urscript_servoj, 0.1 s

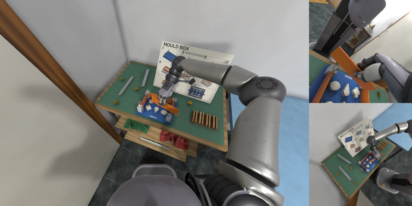R joints 111 33 61 83 -26 -87 -104, 433 -52 913, -12 6 -99, -77 63 13, 1, tips 12 32 105, 20 45 105, 6 46 105, -8 36 47. Torso joints 687. Base. Head 0 54. Camera 124 -2 1350, 58 0 -81, 0 -100 0
servoj([1.9370, 0.5677, 1.0642, 1.4401, -0.4499, -1.5117, -1.8210])
rq_move(252)
set_thumb([0.012, 0.032, 0.105])
set_index([0.020, 0.045, 0.105])
set_middle([0.006, 0.046, 0.105])
set_ring([-0.008, 0.036, 0.047])
set_torso([0.687])
set_base([0.000, 0.000, 0.0000])
set_head([-0.0010, 0.9493])

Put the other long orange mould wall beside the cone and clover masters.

servoj([1.8798, 0.3536, 1.1081, 1.2805, -0.4633, -1.6486, -1.9586])
rq_move(255)
set_thumb([0.014, 0.041, 0.102])
set_index([0.019, 0.041, 0.104])
set_middle([0.005, 0.043, 0.104])
set_base([0.000, 0.000, -0.0005])
